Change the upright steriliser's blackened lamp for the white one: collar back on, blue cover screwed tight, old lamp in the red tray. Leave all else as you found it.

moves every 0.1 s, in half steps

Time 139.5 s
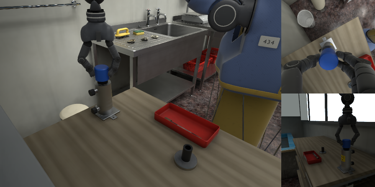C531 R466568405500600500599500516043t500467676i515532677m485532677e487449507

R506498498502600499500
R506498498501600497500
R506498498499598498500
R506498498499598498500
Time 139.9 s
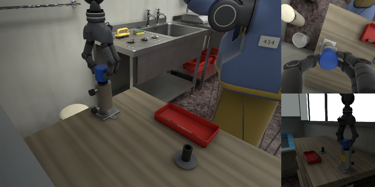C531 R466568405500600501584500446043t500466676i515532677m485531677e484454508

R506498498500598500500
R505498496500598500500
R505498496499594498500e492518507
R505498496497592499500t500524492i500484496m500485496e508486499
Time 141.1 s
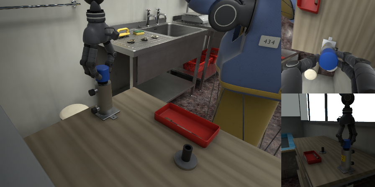C531 R466568405501600500445500416043t500466676i515531677m485531677e486450508

R503496501500500500500
hold
hold
hold
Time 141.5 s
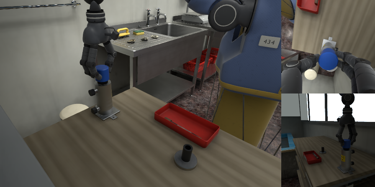C531 R466568405501600500445501416043t500466676i515531677m485531677e486450508

hold
R503496501
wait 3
R504498499t500516496i500490498m500490498
R503498497500498500500t500504499i500497499m500498499
R503498497498494501500t500499500i500501500m500501500
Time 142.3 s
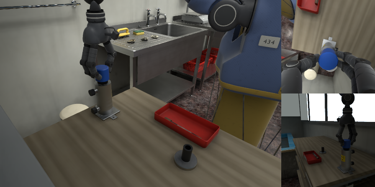C531 R466568405501600500446501416045t500464677i515532677m485532678e486450508

R504500499498488501500t500498500i500502500m500502500
R504498499500468500500t500498500i500504500m500504500
R502498499500446500500t500496500i500506500m500506500
R502496499498426501500t500494500i500507500m500507500
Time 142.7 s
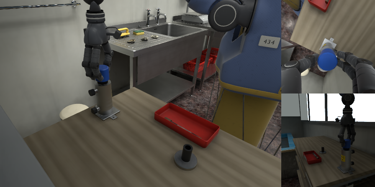C531 R466569404501600500473500404054t500460677i515537678m485537678e487449507

R503496501498410501500t500494500
R505496502501406502500t500497500e513474487
R504496501501404502500t500500499
R504498501498404501500t500501500
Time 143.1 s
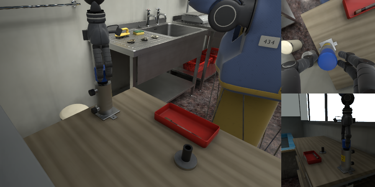C531 R466568404500600501543500410061t500457676i515540677m485540678e490443504

R503498501498404501500t500501500e511480490
R501498504500406500500
R503496501500404500500
R504496499498404501500e514478487
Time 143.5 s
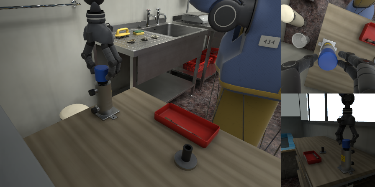C531 R466569404501600501592500461060t500457676i515540677m485540678e493438502

R503496501498406501500
R503496501498404501500
R503496501498404501500
R503498501499404503500
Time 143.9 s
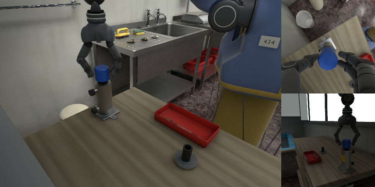C531 R466568404500600501598500522060t500457676i515540677m485540678e497432499

R504498501498404501500e515478482
R504496501500404500500
R503494501498406501500
R503496501498406501500
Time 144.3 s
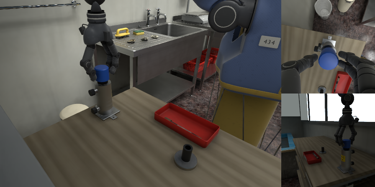C531 R466568404500600500552500586060t500457676i515540677m485540678e501427495

R503498503498402501500
R503498501498400501500e516478478
R503496501498400501500
R504496501499400503500
